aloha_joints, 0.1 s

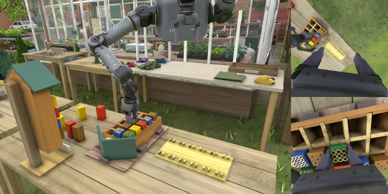R joints 44 58 -76 95 -64 -25 63, 387 -347 103, 1 1 -100, -82 58 0, 48. L joints 143 4 -109 117 -50 40 -152, 318 -40 527, 0 0 -100, 0 100 0, 94. Torso joints 735. Base. Camera 1383 -300 657, -93 3 -38, 5 100 -5
[2.501, 0.074, -1.911, 2.044, -0.870, 0.704, -2.647, 1.00, 0.762, 1.019, -1.322, 1.665, -1.117, -0.428, 1.103, 0.51, 0.735, 0.000, 0.000, 0.000]

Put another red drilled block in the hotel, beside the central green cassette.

[2.501, 0.074, -1.911, 2.043, -0.870, 0.704, -2.647, 1.00, 0.766, 1.024, -1.318, 1.675, -1.127, -0.427, 1.110, 0.51, 0.735, 0.000, 0.000, 0.000]
